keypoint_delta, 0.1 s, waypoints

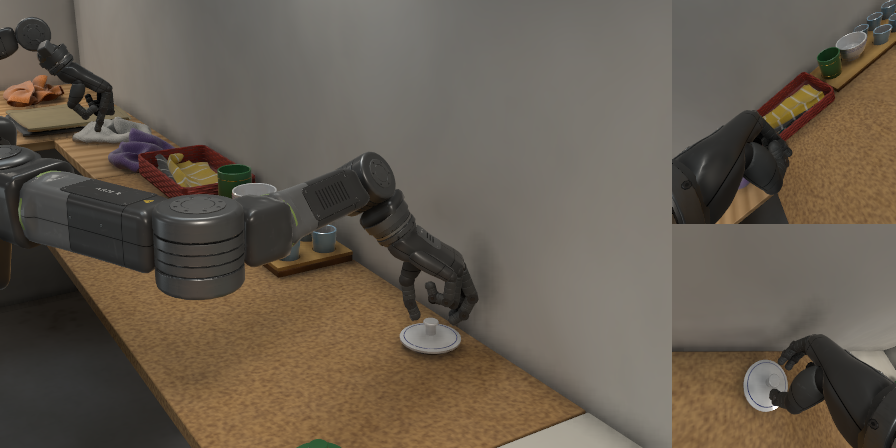R 140 550 1099, 1 100 2, 100 0 -9, 39, tips 15 20 124, 24 74 125, 6 74 125, -10 40 66, -22 39 60. L -505 450 1772, 4 99 -10, -94 0 -34, 0, tips 21 -44 81, 17 -48 125, 6 -43 74, -10 -40 66, -22 -39 60. Base. Camera 602, 0 35 94, 100 0 0

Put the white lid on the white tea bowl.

R500503501495501501504501500t500500500i500500500m500500500r500500500l500500500 L500500500500500500500500500t500500500i500500500m500500501r500500500l500500500 B500500500
